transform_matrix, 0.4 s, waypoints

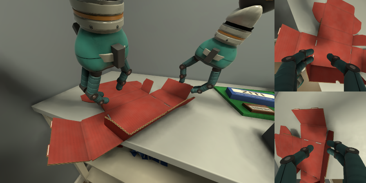R 506 -188 934, 34 18 -92, -64 -67 -37, 35, tips 0 -27 146, 12 25 147, -12 25 147. L 412 69 954, 41 13 -90, 70 -69 21, 34, tips 0 26 146, 12 -25 147, -12 -25 147. Base. Head 0 28. Camera 199 0 1064, 88 0 -47, 0 -100 0
right matrix: 0.682 -0.645 0.345 0.506 -0.722 -0.667 0.182 -0.188 0.113 -0.374 -0.921 0.934; gripper: 0.035; thumb: 0.000 -0.027 0.146; index: 0.012 0.025 0.147; middle: -0.012 0.025 0.147
left matrix: 0.592 0.697 0.405 0.412 0.716 -0.685 0.133 0.069 0.371 0.211 -0.904 0.954; gripper: 0.034; thumb: 0.000 0.026 0.146; index: 0.012 -0.025 0.147; middle: -0.012 -0.025 0.147
base: 0.000 0.000 0.000
head: 0.002 0.488

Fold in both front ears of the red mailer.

right matrix: 0.480 -0.791 0.379 0.481 -0.875 -0.405 0.265 -0.232 -0.056 -0.458 -0.887 0.930
left matrix: 0.420 0.834 0.359 0.340 0.809 -0.523 0.269 0.050 0.412 0.177 -0.894 0.949
